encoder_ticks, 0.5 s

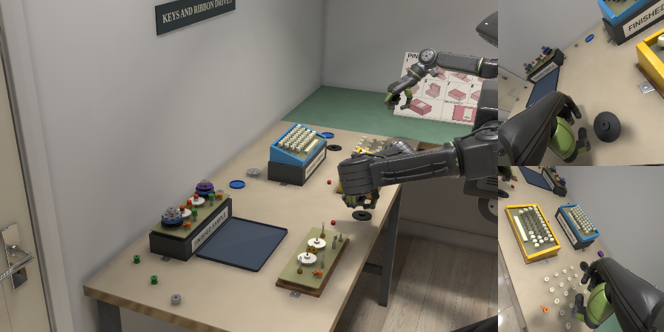R joints 88 97 -87 84 117 -65 -49, 385 -559 994, 1 0 -100, 86 50 0, 10, tips 17 29 106, 17 65 108, 6 43 74, -10 40 66, -21 39 59. L joints 75 17 -102 120 37 -103 119, 380 25 860, 0 1 -100, -96 -26 0, 9, tips 17 -30 106, 18 -64 108, 7 -44 74, -10 -40 66, -21 -39 59. Torso joints 425. Base. Camera 87 1541 1687, 36 -84 -41, -92 -40 0
3051,3157,1058,3008,3383,1312,1485,10,17,29,106,17,65,108,6,43,74,-10,40,66,-21,39,59,2898,2246,882,3418,2471,878,3405,9,17,-30,106,18,-64,108,7,-44,74,-10,-40,66,-21,-39,59,425,0,0,2048

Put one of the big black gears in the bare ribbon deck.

3051,3157,1059,3009,3382,1311,1487,10,17,29,106,17,65,107,6,44,74,-10,40,66,-21,39,59,2874,2188,857,3354,2437,918,3381,9,17,-29,106,18,-64,108,7,-44,74,-10,-40,66,-21,-39,59,425,0,0,2048
